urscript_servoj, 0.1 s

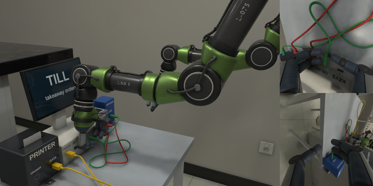R joints -19 20 73 6 -82 -91, 562 62 72, -12 72 -68, -36 61 71, 25, tips 0 -22 145, 12 20 147, -12 20 147. L joints 20 17 76 -15 -90 -93, 554 359 28, 13 -40 -91, -26 87 -42, 18, tips 0 18 130, 12 -17 130, -12 -17 131. Torso joints 772. Base. Camera -101 824 461, 66 -68 -31, -72 -69 0
servoj([-0.3299, 0.3508, 1.2730, 0.1070, -1.4385, -1.5953]) # right
rq_move(204) # right
set_thumb([0.000, -0.022, 0.145]) # right
set_index([0.012, 0.020, 0.147]) # right
set_middle([-0.012, 0.020, 0.147]) # right
servoj([0.3433, 0.2918, 1.3181, -0.2663, -1.5786, -1.6226]) # left
rq_move(218) # left
set_thumb([0.000, 0.018, 0.130]) # left
set_index([0.012, -0.017, 0.130]) # left
set_middle([-0.012, -0.017, 0.131]) # left
set_torso([0.772])
set_base([0.000, 0.000, 0.0000])

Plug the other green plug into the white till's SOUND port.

set_thumb([0.000, -0.021, 0.145]) # right
servoj([0.3457, 0.2887, 1.3297, -0.2662, -1.5861, -1.6272]) # left
rq_move(213) # left
set_thumb([0.000, 0.022, 0.130]) # left
set_index([0.012, -0.022, 0.130]) # left
set_middle([-0.012, -0.021, 0.130]) # left
